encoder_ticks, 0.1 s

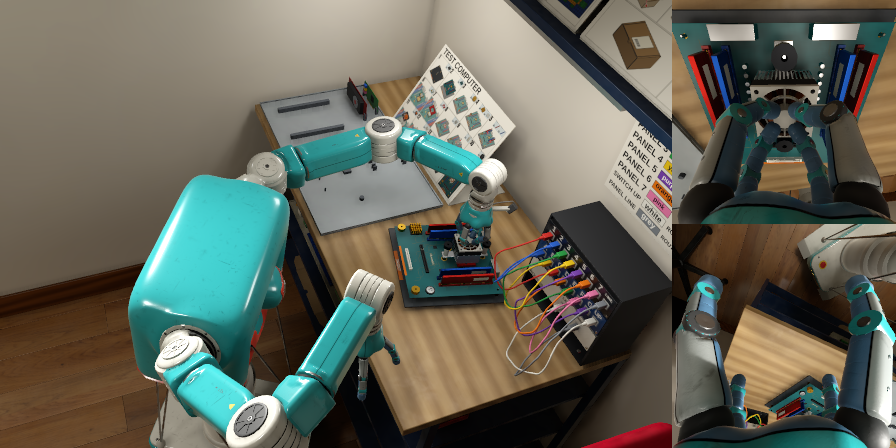R joints 124 66 -81 113 -54 93 149, 368 -176 242, 0 -1 -100, -24 97 -1, 126, tips 0 -73 123, 72 0 123, 0 72 123, -72 0 123. L joints 90 57 -67 69 -86 97 3, 584 318 111, 1 -1 -100, 88 -48 1, 15, tips 0 15 122, 14 0 123, 0 -14 123, -15 0 123. Torso joints 311. Base. Camera 388 -826 1326, -9 67 -73, 98 19 5
3455,2803,1121,3335,1429,3106,3748,126,0,-73,123,72,0,123,0,72,123,-72,0,123,3066,2694,1290,2830,1070,3156,2080,15,0,15,122,14,0,123,0,-14,123,-15,0,123,311,0,0,2048

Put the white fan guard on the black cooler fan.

3455,2804,1121,3336,1429,3106,3749,126,0,-73,123,72,0,123,0,72,123,-72,0,123,3068,2695,1291,2831,1071,3158,2080,15,0,16,122,14,0,123,0,-14,123,-15,0,123,311,0,0,2048
